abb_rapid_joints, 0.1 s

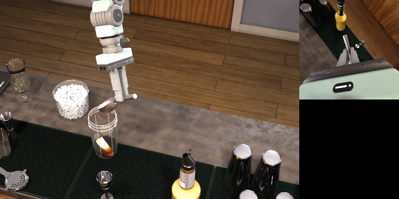R joints -28 34 20 -1 15 -24 -78, 913 85 329, 45 28 -85, 83 -48 28, 14. Torso joints 578. Base. Camera 1928 437 1361, -69 -18 -70, -24 97 -1
MoveAbsJ [-28.2,33.8,19.8,-1.1,15.2,-23.9,-78.0], vmax, fine, tool0;
g_MoveTo 13.7;
Set_torso [577.7];
Set_base [0.0,0.0,0.0];

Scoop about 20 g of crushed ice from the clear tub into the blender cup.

MoveAbsJ [-27.4,31.1,19.2,2.6,19.4,-26.5,-74.7], vmax, fine, tool0;
g_MoveTo 0.0;
